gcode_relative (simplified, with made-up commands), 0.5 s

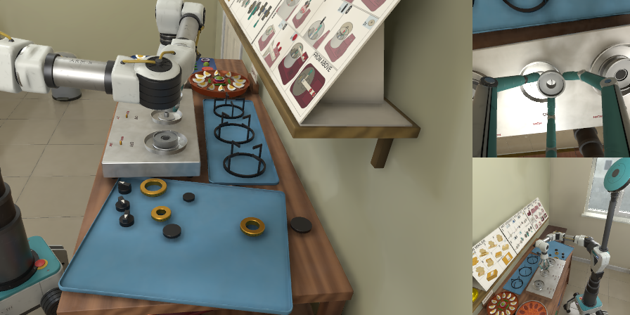R 553 -195 129, 0 0 -100, -96 -28 0, 45, tips 0 -30 198, 26 14 199, -24 14 199. Base. Camera -123 -1160 665, 61 59 -53, 72 -69 8

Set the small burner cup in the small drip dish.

G91 G1 X1.3 Y20.2 Z-25.4 A0.0 B0.0 C0.0 S30.3
